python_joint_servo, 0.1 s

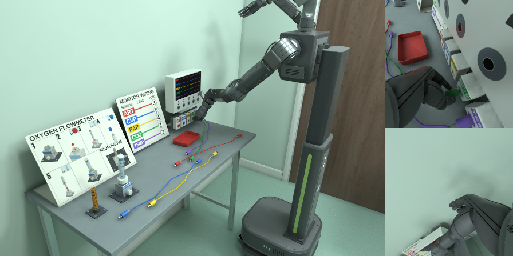R joints 119 67 -78 101 103 -66 107, 522 -225 711, 29 90 -34, 82 -41 -40, 81, tips 13 -10 103, 18 89 104, 3 90 105, -11 90 102, -24 88 86. L joints 41 8 -56 50 8 -67 156, 622 129 51, 56 -31 -77, 8 -90 42, 4, tips 10 -29 103, 13 -53 105, 5 -38 53, -8 -36 47, -19 -35 43. Torso joints 886. Base. Camera -407 1519 736, 55 -73 -40, -79 -61 1
right.servo_j([2.083, 1.166, -1.360, 1.767, 1.794, -1.155, 1.861])
right.gripper.move(0.081)
right.move_thumb(0.013, -0.010, 0.103)
right.move_index(0.018, 0.089, 0.104)
right.move_middle(0.003, 0.090, 0.105)
right.move_ring(-0.011, 0.090, 0.102)
right.move_little(-0.024, 0.088, 0.086)
left.servo_j([0.712, 0.144, -0.979, 0.872, 0.141, -1.163, 2.724])
left.gripper.move(0.004)
left.move_thumb(0.010, -0.029, 0.103)
left.move_index(0.013, -0.053, 0.105)
left.move_middle(0.005, -0.038, 0.053)
left.move_ring(-0.008, -0.036, 0.047)
left.move_little(-0.019, -0.035, 0.043)
torso.move(0.886)
base.move(0.000, 0.000, 0.000)

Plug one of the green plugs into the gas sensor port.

right.servo_j([2.083, 1.167, -1.359, 1.768, 1.794, -1.155, 1.861])
left.servo_j([0.712, 0.140, -0.980, 0.868, 0.135, -1.157, 2.727])
left.gripper.move(0.006)
left.move_thumb(0.010, -0.027, 0.103)
left.move_ring(-0.009, -0.035, 0.047)
left.move_little(-0.018, -0.035, 0.043)
